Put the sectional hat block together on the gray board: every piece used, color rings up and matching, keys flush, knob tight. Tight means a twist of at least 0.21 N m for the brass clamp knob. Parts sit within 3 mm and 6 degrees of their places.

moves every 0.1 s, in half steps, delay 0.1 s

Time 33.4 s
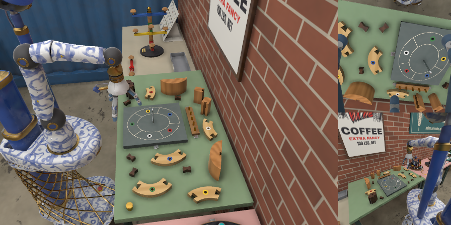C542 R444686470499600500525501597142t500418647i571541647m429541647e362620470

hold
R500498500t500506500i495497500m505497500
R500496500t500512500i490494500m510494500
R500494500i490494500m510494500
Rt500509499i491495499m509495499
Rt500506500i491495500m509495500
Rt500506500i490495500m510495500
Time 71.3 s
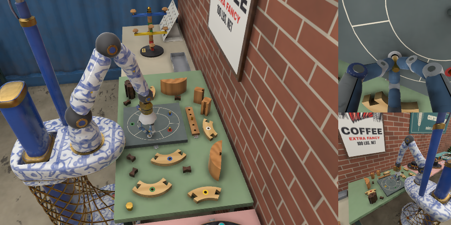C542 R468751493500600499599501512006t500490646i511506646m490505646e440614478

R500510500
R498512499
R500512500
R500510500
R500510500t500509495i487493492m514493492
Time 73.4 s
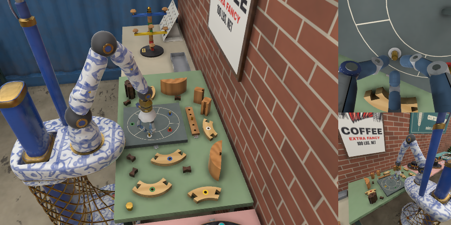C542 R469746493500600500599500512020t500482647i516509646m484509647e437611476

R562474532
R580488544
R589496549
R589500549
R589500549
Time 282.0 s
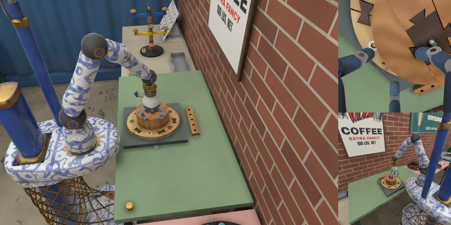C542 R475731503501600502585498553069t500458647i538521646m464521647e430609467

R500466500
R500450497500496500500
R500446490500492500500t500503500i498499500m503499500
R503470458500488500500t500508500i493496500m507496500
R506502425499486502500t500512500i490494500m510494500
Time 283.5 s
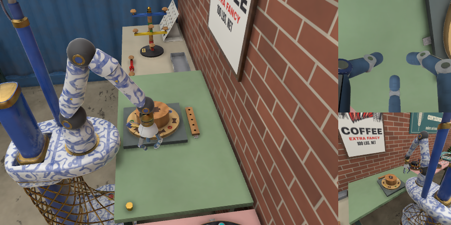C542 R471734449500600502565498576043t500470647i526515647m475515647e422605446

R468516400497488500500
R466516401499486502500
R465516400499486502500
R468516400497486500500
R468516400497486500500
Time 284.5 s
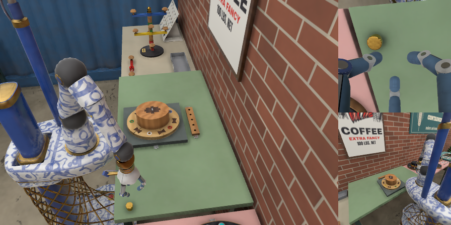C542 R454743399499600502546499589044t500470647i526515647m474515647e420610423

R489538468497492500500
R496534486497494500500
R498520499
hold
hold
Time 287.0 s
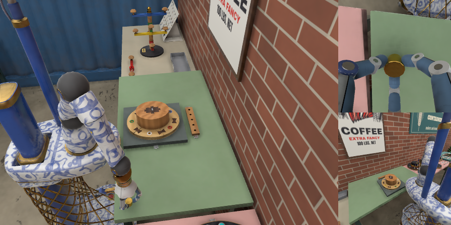C542 R452751393499600500525500597025t500479646i518510646m482510646e422615415

R528476597501452498500t500522488i473483481m526485482
R528480602501450498500
R528482602502450501500
R528482602502450501500
R528480602503452500500
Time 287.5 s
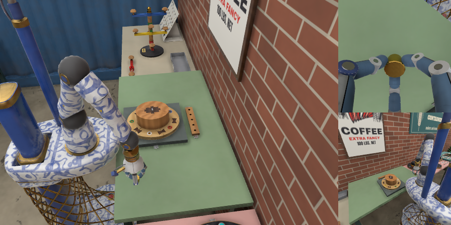C542 R460743421499600500476500597025t500480646i518510646m482510646e422609430

R528480602503452500500
R530480603501450498500
R531482605500450500500
R530480603502452501500
R530480603503450500500
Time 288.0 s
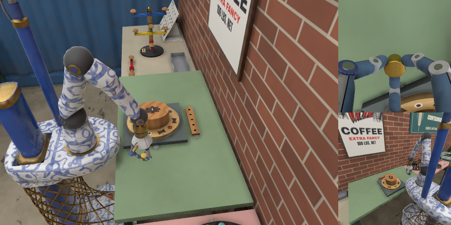C542 R467739445499600499439500579025t500480646i518510646m482510646e424607439

R528480602503450500500
R525478602503450500500
R521476602503450500500
R515472602501450498500
R511468604500450500500
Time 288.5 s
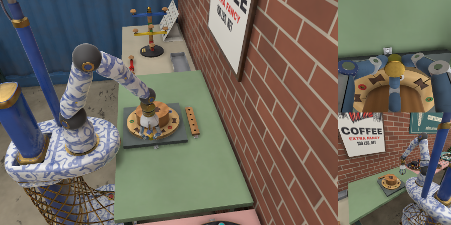C542 R474733472499600499410500543025t500480646i518510646m482510646e429608445

R506466605502450501500
R501464601502450501500
R495462599503450500500
R494458600501452498500
R493460595500454500500
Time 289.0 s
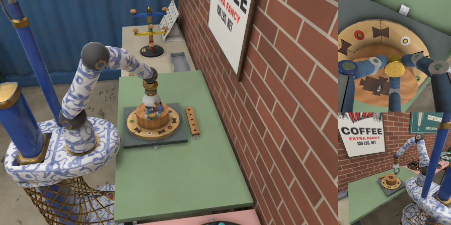C542 R475723502499600499400499493025t500480646i518510646m482510646e435611453

R494468587502454501500
R494496565503458500500
R497522536503466500500
R499532514500476500500
R500528503500486500500
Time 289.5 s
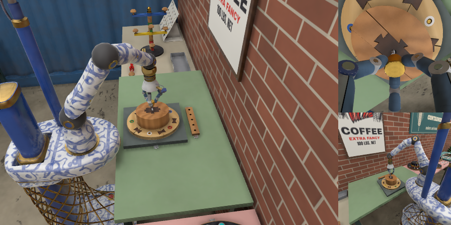C542 R473720519500600499408499460025t500480646i518510646m482510646e441615458

R497516500
Ri473482480m525484482
hold
hold
hold
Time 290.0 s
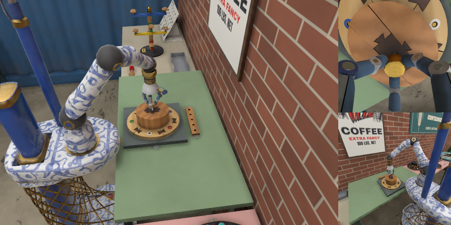C542 R473724520500600499411499454025t500480646i518510646m482510645e444617459

R501500498
R501502498503500500500
R501504498507500498500
R500504497
R498506499
R500506500
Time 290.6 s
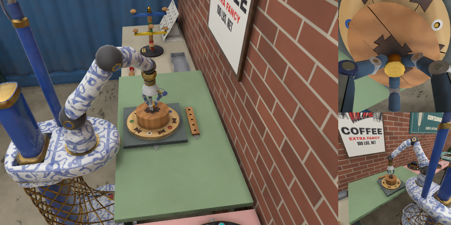C542 R473726519501600502411502454025t500480646i518510646m482510645e444617458

R500508500
R500510500
R500510500
R500506500
R500498500
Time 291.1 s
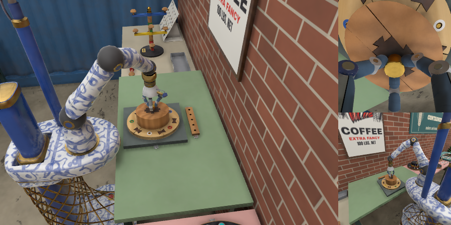C542 R473728520501600502411502454025t500480646i518509646m482510645e445617458

hold
hold
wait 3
R501500498500546500500
R501500498500592500500
R500500500500612500500
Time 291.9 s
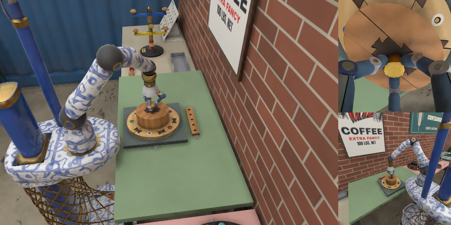C542 R473728520501600502403501475025t500480646i517510646m482510645e444617459

R500500500502614501500
R500500500500614500500
R500500500500614500500i474483481m525484483
R500500500500612500500
R500500500500612500500
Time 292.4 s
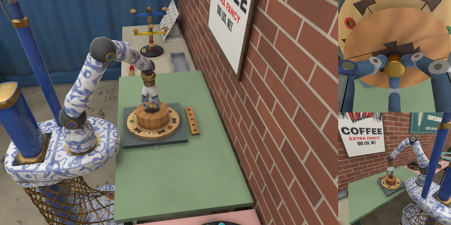C542 R473728520502600500430502571025t500480646i518509646m482510645e437613467

R500500500500614500500
R500500500500614500500
R500500500500614500500
R500500500500612500500
R500500500500612500500
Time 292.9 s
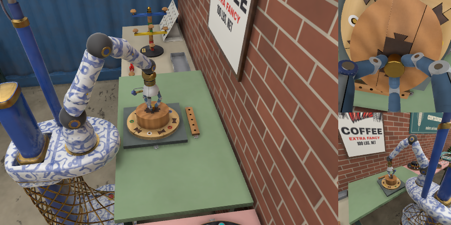C542 R473728520501600497527503596025t500480646i518509646m482510645e432612474

R500500500500614500500
R500500500500612500500
R500500500498612499500
R501500498498612499500
R501500498500614500500
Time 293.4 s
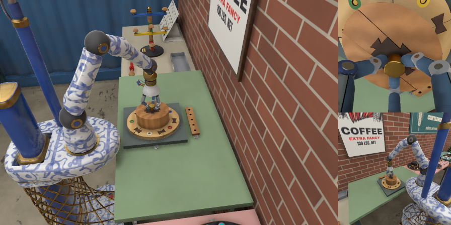C542 R473728520498600497599502516025t500480646i518509645m482510645e429612480

R501500498500612500500
R501500498500612500500
R501500498500614500500
R501500498500612500500
R500500500500612500500
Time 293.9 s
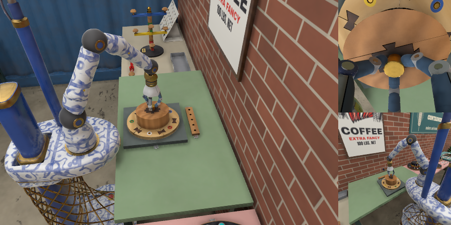C542 R473728519496600500571502429025t500479646i518509645m482510645e426612483

R500500500500614500500
R501500498500614500500
R501500498499612502500
R500500500499612502500
R500500500498612499500t501523487i475483482m525484483
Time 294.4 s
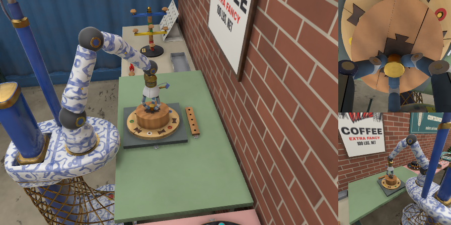C542 R473728519498600502465501406025t500479646i517509645m482510645e421612487

R500500500498612499500
R498500499499610502500e469508539
R500502497499598502500e449524570
R498504496499584502500e425550609
R500504497498572499500t500518491i481487488m520488488e413580630
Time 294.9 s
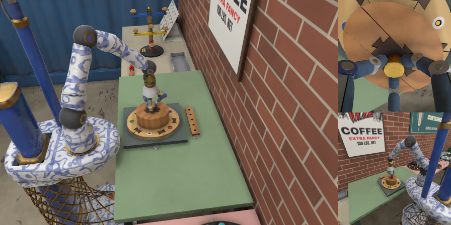C542 R473728519500600502404500473025t500479645i517509645m481509645e409617502

R500500500500544497500t500507498i493495497m507496497e438568594
Rt500499500i501500500m500501500
Rt500499500i500501500m498500500
R501502498t500498500i501501500m498500500
Rt500498500i502501500m499500500
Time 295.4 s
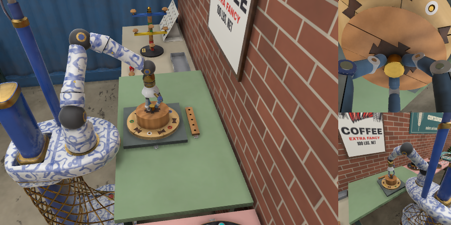C542 R473728519502600502400502492030t500477646i519511646m479511646e401625514

Rt500497500i502501500m498501500
Rt500498500
Rt500499500
Ri502501500m499501500
R500500500500494500500t500499500i502502500m499501500e499504504
R500500500499454502500m499502500e502506504
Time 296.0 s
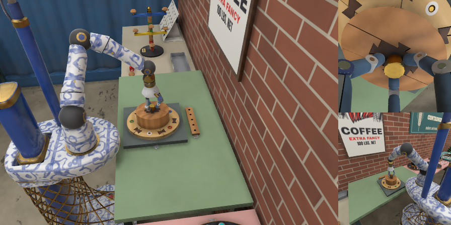C542 R473728519502600502400502491035t500475646i522512646m477512646e401626514

R500500500499412502500t500498501i502501501
R501500498500392500500i501501501
R500498500500386500500
R500498500500386500500
R502498501500386500500
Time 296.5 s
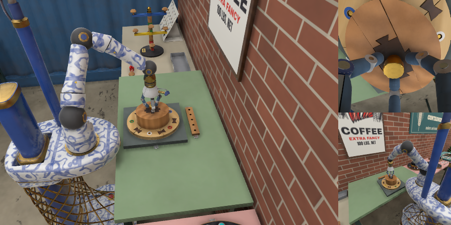C542 R473728519499600501440500420039t500472647i524514647m476514646e407621508

R500498500500386500500
R500498500500388500500
R500498500501388498500
R500498500501388498500
R500498500501388498500
